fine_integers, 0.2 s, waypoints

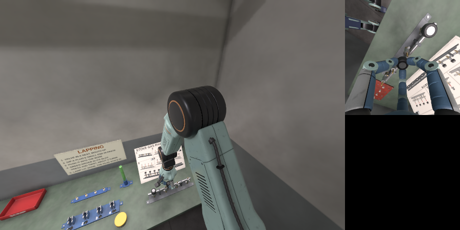R 354 -81 127, 0 -1 -100, 98 -22 0, 21, tips 0 -19 146, 17 9 146, -15 9 146. Base. Camera 41 152 800, 67 -56 -49, -64 -77 0
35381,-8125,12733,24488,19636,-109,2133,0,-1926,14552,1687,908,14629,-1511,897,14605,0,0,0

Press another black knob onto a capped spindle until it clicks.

36199,-6839,12233,24507,19662,8,633,0,-234,13658,-680,-357,13092,764,-247,13205,0,-3,1
